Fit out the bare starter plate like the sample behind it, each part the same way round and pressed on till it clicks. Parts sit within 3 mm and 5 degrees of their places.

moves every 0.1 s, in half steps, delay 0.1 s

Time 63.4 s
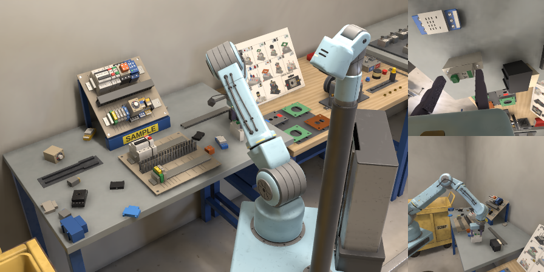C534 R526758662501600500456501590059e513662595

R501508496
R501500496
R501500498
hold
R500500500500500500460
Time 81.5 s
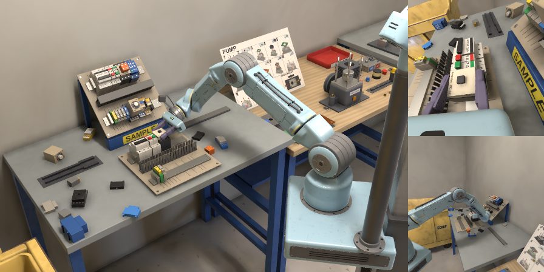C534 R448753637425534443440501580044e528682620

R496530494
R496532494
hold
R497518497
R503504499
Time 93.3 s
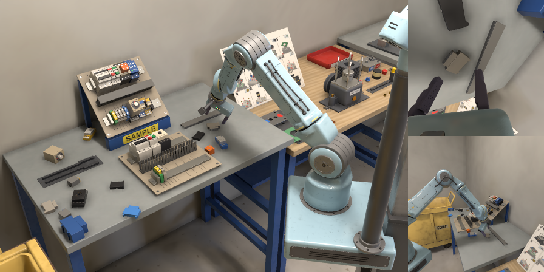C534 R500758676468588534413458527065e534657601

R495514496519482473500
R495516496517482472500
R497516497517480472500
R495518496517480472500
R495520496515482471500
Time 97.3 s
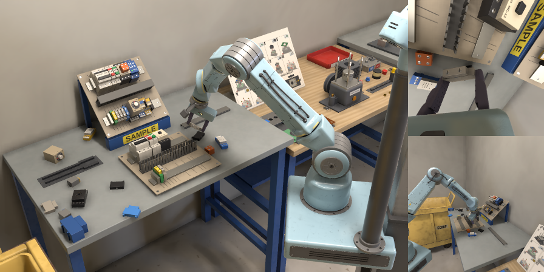C534 R481749643464593508412463531050e526653578

R473496447468514516500
R474496445468514516500
R472496444468512516500
R471496446469512514500
R471496446467512513500
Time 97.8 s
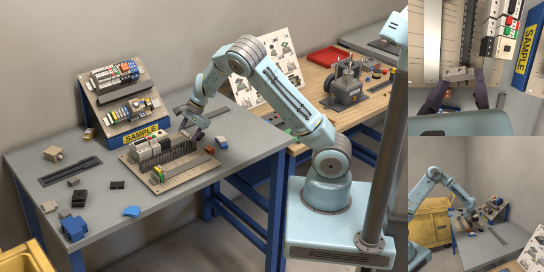C534 R474748628451586486423465553050e528651579

R473496447466512511500e496504500
R472496449466512511500
R472502444466510511500
R473508447466510511500
R473516447464510510500
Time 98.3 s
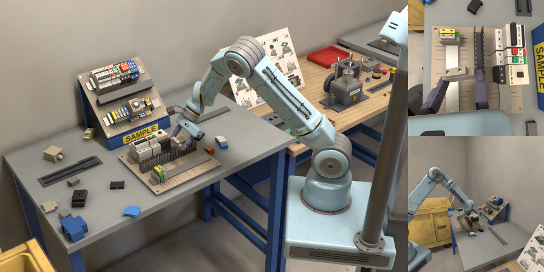C534 R466748613440573467433478571050e528652580

R473524447465510508500
R475540448466508506500
R475552452467506507500
R477556464476506506500
R485548477488504504500
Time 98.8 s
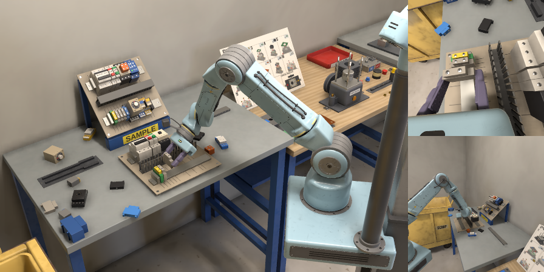C534 R458759598432555451441499581050e519663585

R493526489496500500500
R497510497
hold
hold
R494504498
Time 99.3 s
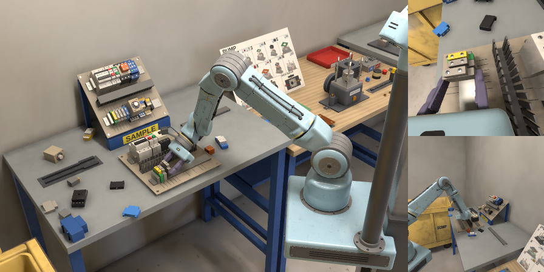C534 R457763597432553450441500581050e517666586

R489508494500498500500
R491512495
R496512499
R498512499
R496516499
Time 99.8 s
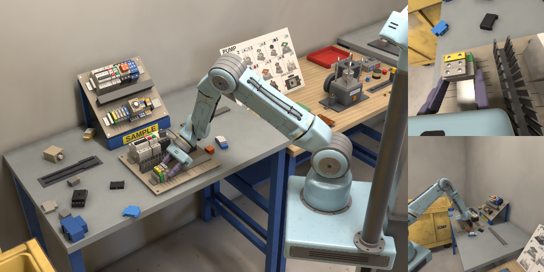C534 R456765596433553449440501580050e516668586

R494520498
R493528495
R491528495
R491526496
R496514499
R499500502
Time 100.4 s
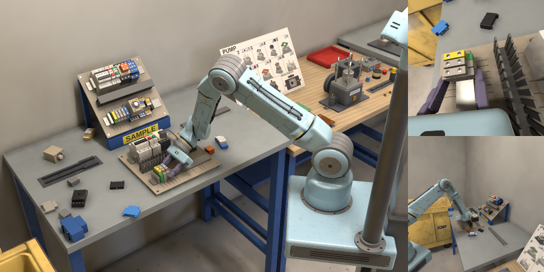C534 R456766596432552448440501580050e515669587

R499498502
hold
hold
R499498502500500500511
hold
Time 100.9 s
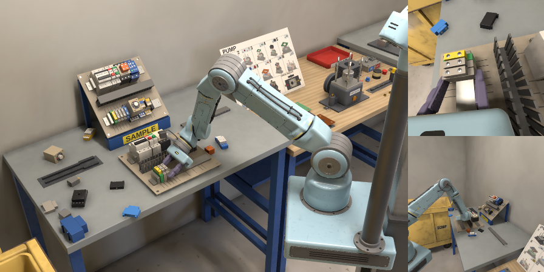C534 R456766596432553449440500580050e515668587

hold
hold
R505490504
R512470513
R521448525504498501500
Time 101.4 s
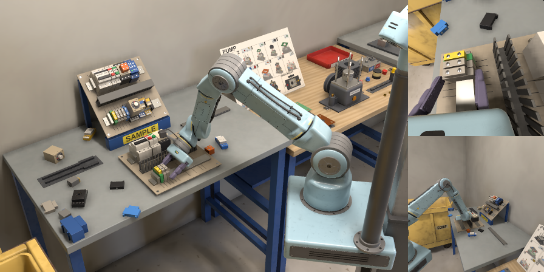C534 R456765596432553449440500580062e516668587

R528438534511494504500
R530442539519488507500
R529450541524482509500
R527460542528480511500
R526468544529478513500
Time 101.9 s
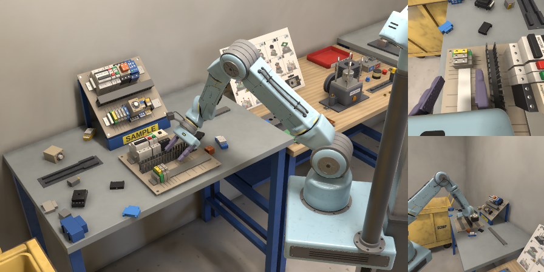C534 R463750605434556450434487574062e526657588

R524476543530478511483
R524484543528478511500
R525488541528478511500
R525494541528478511500
R525500541528476511500
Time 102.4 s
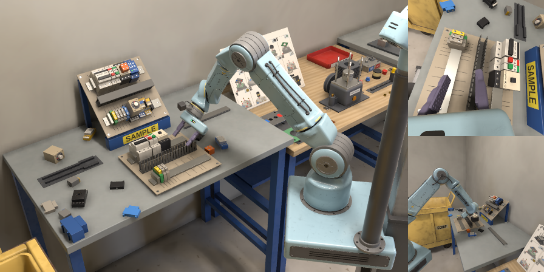C534 R470744617437562453423462552044e532653593

R524504543528476511500
R526508544528476511500
R527510542526476510500
R524510543527474508500
R524512543527474508500e506510519
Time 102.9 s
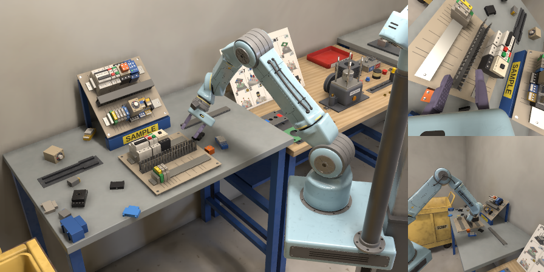C534 R477745629441567456420444521045e536654600

R525510541526474510500
R525510541526474510500
R526510544527474508500
R527510542525474507500
R525510541525474507500
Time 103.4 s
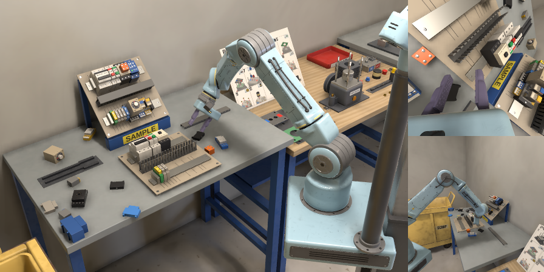C534 R484748641445573459425436485045e539656606

R525510541525472507500
R525510541522472508500
R526510544522472508500
R526510544525472507500
R525510541523472507500
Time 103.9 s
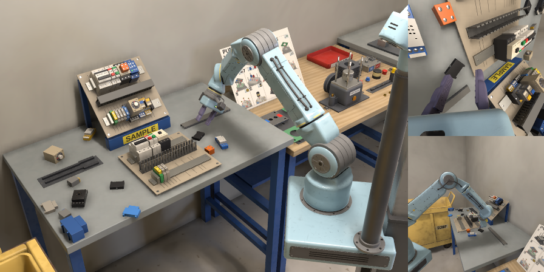C534 R491751653450578462438437452045e543659614

R527510542523470507500
R526510544523470507500
R526510544523470507500
R526510544522470504500
R525510541522470504500
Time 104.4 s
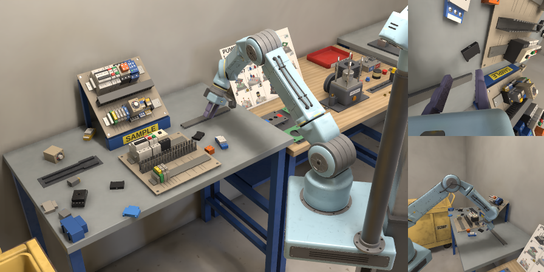C534 R498753665454582466460447425045e547663621

R525510541521468506500
R527512542519470505500
R526512544519468505500
R526512544520468503500
R526512544520468503500
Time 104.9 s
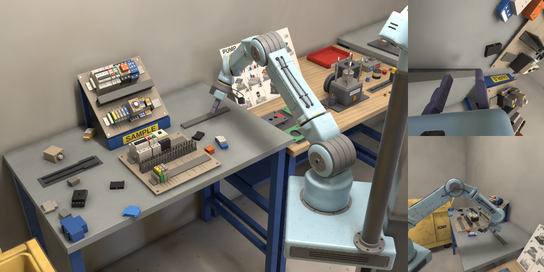C534 R505756677460586470488462408045e551667628

R527512542519468505500e509520521
R527514542519468505500e509524522
R526516544518468503500e514526525
R525518541518466503500
R526518544518466503500
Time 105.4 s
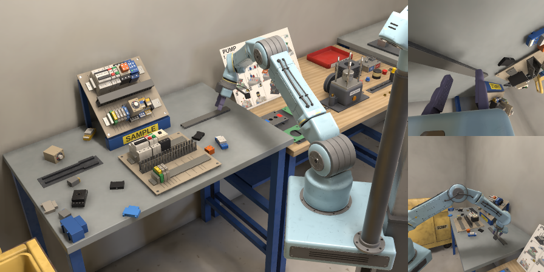C534 R512760688465590474518479404045e555674635

R527518542518466503500
R527518542516468502500
R523518541515468501500
R522516538515472501500
R517512528510478502500
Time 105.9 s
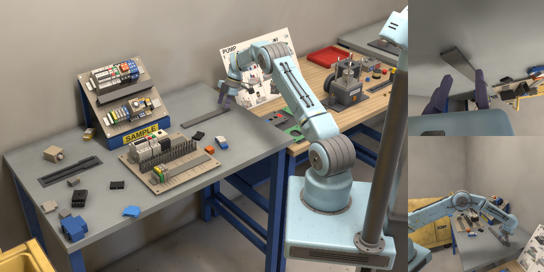C534 R519765700471593478549495413045e559682641

R511508517506486500500
hold
hold
R501500498500500500500
R500500500
R500504500
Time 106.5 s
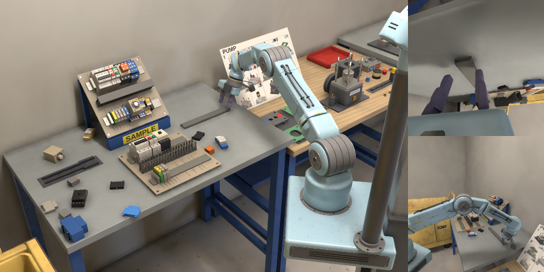C534 R522767704472594480558500419045e560686644

R498514499
R497524497
R497528497502500501500
R496522500
R497510503
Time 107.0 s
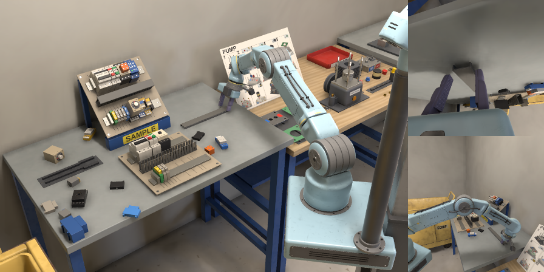C534 R521771704472594480559500419045e560688644

R497502503
hold
R499500502
R499500502500500500460
R500500500500500500460
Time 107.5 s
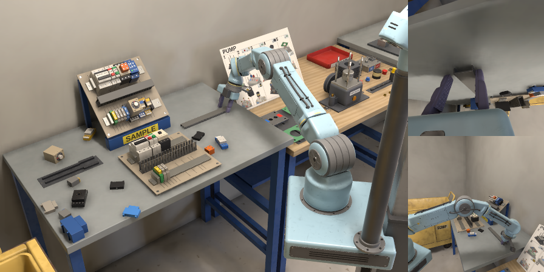C534 R520773705472594481559501419044e560689645

R500500500500500500460
R500500500500500500469
hold
hold
R500496500
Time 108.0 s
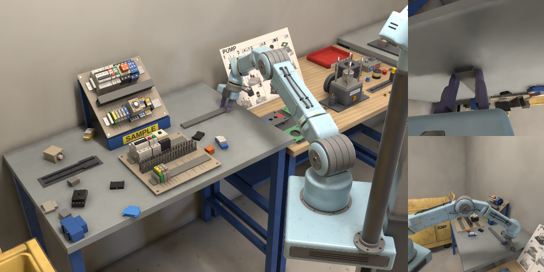C534 R520773705472594481559501419030e560689645

R495472496505498498500
R489444489510496497500
R478418479519494494500
R470408472528492494500
R463400467531492492500e470404422
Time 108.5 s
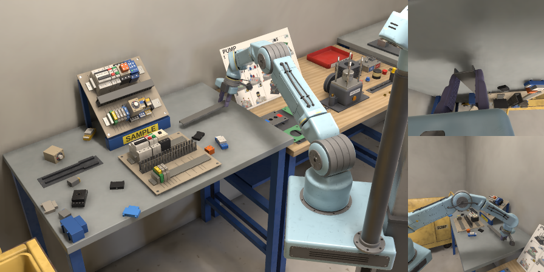C534 R518762703475596488561506421030e558679639

R466398470529492492500
R469396475527492491500
R472394477524492492500
R476396478522494493500
R476392478520494493500
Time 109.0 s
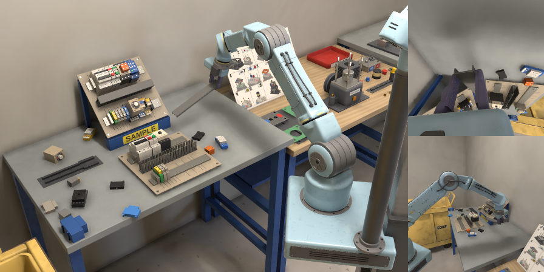C534 R509734695482598512567521429030e552657619

R478392479520494493500
R475392480520494493500
R477394481518494492500
R475396480519494490500
R474396479521494489500
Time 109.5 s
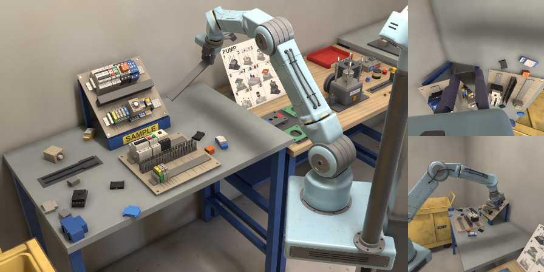C534 R503705689487595530573529438030e552646604

R471404476523494490500
R466428472528492487500
R461462466532492484500
R461490466532492484500
R466508470529492485500
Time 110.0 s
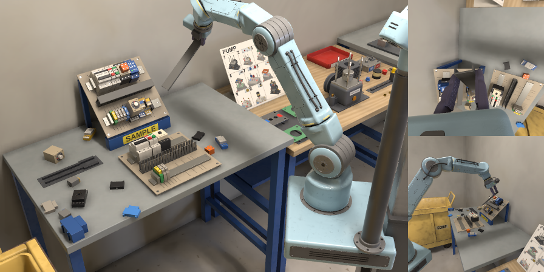C534 R495683682495586551580534451030e549641592

R478524479519494488500e476500461
R487530489508498495500
R495520496503500499500
hold
hold
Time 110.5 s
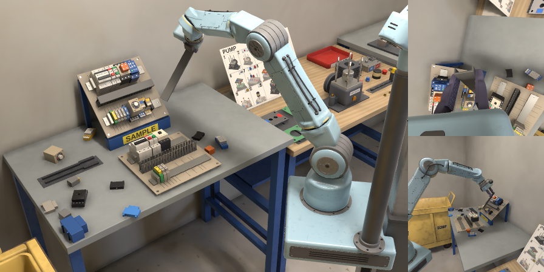C534 R489688677500577564585534460030e544641583

R500500500500500500500
B501501500
B505506500
B513515500
B523524500
B531532500
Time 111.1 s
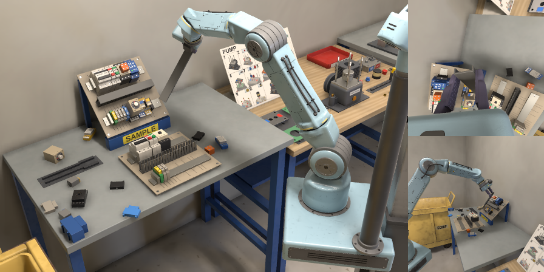C534 R487688675499577564585534460030e541641581

B537539500
B541544500
B543545500
B542543500
B538540500
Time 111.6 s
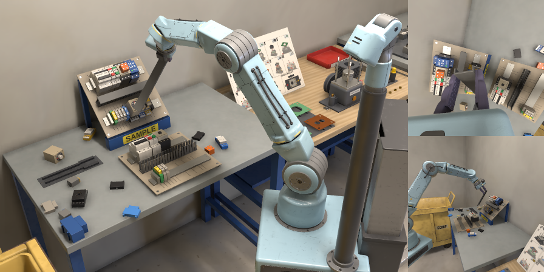C534 R463688657500577564585534460030e517641564

B532534500
B523525500
hold
hold
hold
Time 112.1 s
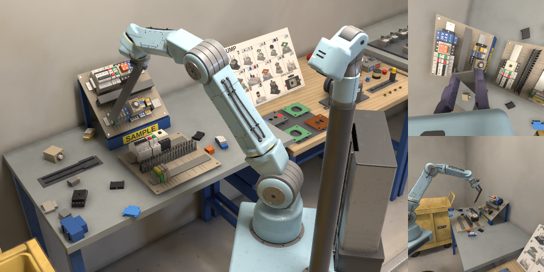C534 R444688644500577564585534460030e500641551

hold
hold
hold
hold
hold
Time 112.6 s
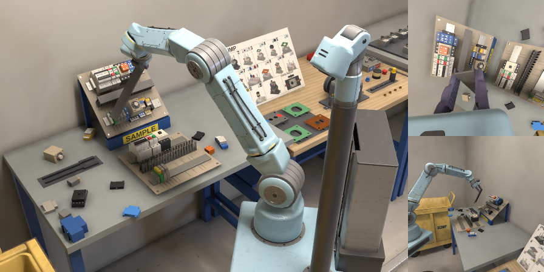C534 R446688645500577564585534460030e501641551

hold
R486504492507494498500
R470508482516490497500
R457512473525486497500
R450516468530484494500
R446518467531482492500
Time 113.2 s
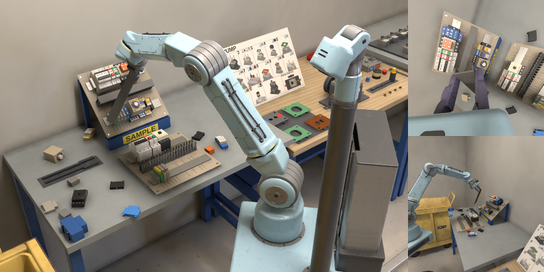C534 R440689642496569572588537470030e498641546

R444518466531484490500
R444516466533486491500
R444516466534486489500
R444516466534486489500
R444514466534488489500
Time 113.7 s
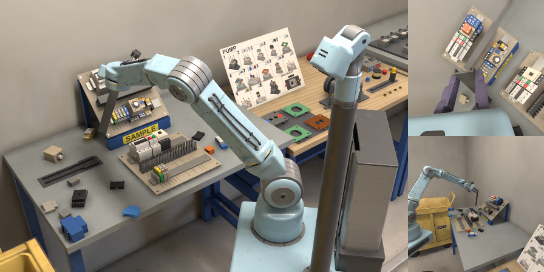C534 R425694632489545589594534494030e486647531

R445514464535490487500
R447514465535492487500
R446514467535492487500
R444514466535492487500
R446516469535496487500
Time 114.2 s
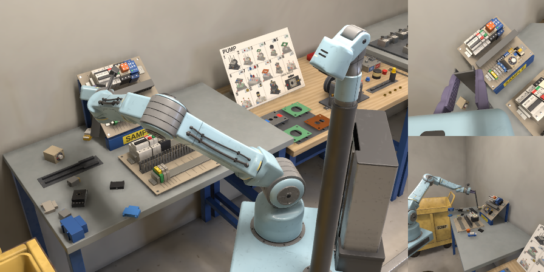C534 R410697622483516597597522513030e470664513

R445518475537498488500
R443524491537498486500
R443528504535498487500
R453532527528500489500
R463534548522500491500
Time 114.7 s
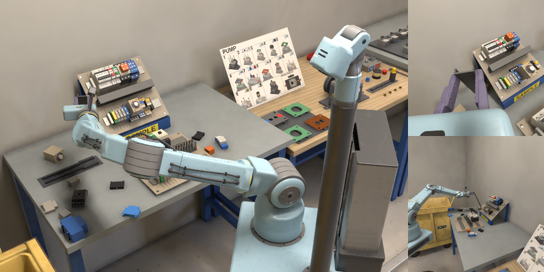C534 R393704618480483596598504521030e455695510

R475530561513500494500
R485526563505500498500
R492522561
R494522562
R495522558
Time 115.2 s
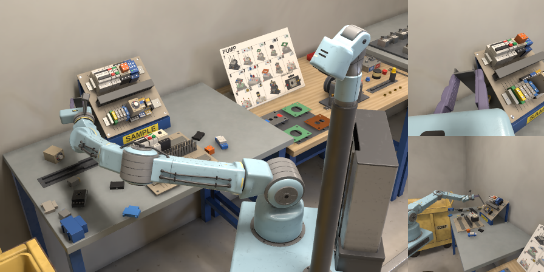C534 R388712634480476595598499521030e451707527

R496518550
R498510529
hold
hold
R500498500502500501500
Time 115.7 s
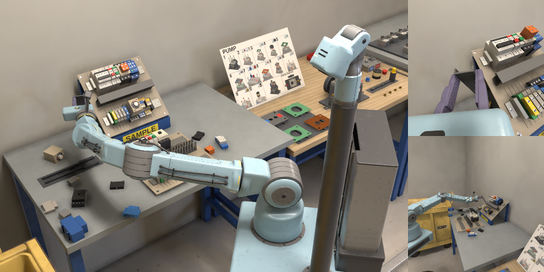C534 R387715642479476595598499521030e451710534

hold
hold
hold
hold
R502500501
hold
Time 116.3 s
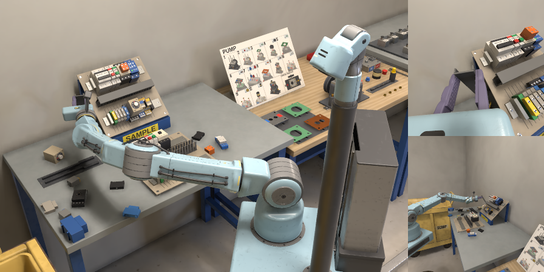C534 R387715642479475595598499521030e450710534

hold
hold
R501508509
R503516516
R503520514
R500518506500498500500
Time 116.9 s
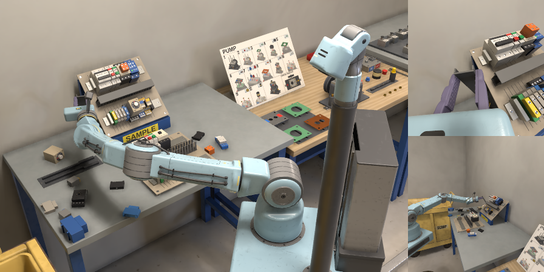C534 R388717645480476595598499521030e450711535

R497518501
R501518498
R501512485
R502504473
R501500468
